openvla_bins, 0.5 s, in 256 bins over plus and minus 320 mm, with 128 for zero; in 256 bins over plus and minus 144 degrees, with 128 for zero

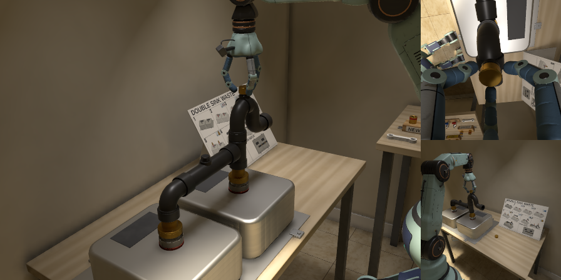R 94 -143 1109, 5 92 39, -28 -36 89, 41, tips 0 -29 147, 25 14 147, -25 14 146. Base. Camera 725, -5 -92 -39

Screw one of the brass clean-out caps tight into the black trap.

128 128 128 125 77 107 75 128 128 128 128 128 128 128 128 128 128 128 128
